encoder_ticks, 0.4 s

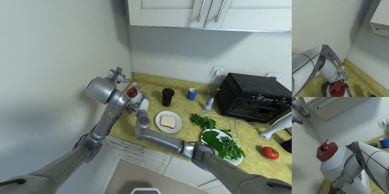R joints 33 14 -62 99 -47 -70 141, 647 74 188, 73 59 -35, 68 -65 33, 98, tips 10 -4 134, 25 111 133, 6 109 136, -11 110 132. L joints 35 13 -26 134 -12 -99 95, 626 114 368, 66 -54 -53, -70 -70 -15, 14, tips 15 -29 134, 17 -72 135, 7 -47 80, -11 -44 72. Torso joints 858. Base. Head 0 41. Camera 141 1 654, 75 0 -66, 0 -100 0
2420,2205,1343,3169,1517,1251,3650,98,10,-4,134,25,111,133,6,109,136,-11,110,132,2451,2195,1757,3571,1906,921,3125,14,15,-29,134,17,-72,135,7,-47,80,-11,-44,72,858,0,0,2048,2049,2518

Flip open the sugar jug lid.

2397,2277,1353,3174,1413,1208,3663,83,0,29,134,24,93,136,7,95,135,-10,106,133,2472,2186,1698,3531,2014,881,3173,14,15,-29,134,16,-72,135,6,-47,80,-11,-44,72,858,0,0,2048,2049,2518
